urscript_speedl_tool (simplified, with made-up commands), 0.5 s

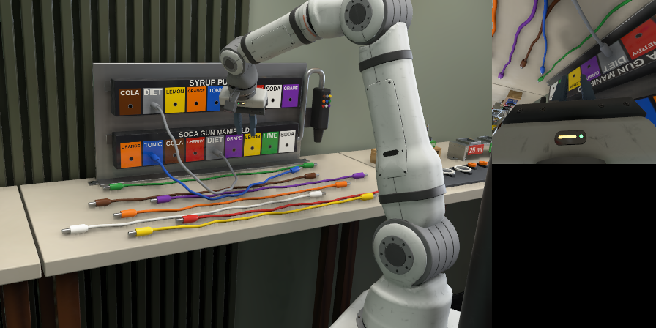R 15 291 1296, 11 87 48, -97 0 23, 24. Base. Camera 421, 1 28 96, 100 -5 0

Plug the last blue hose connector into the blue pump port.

speedl(in_tool([-0.076, -0.181, 0.176, 0.37, -0.01, 0.62]), a=5)
rq_move(199)
set_base([0.000, 0.000, 0.000])
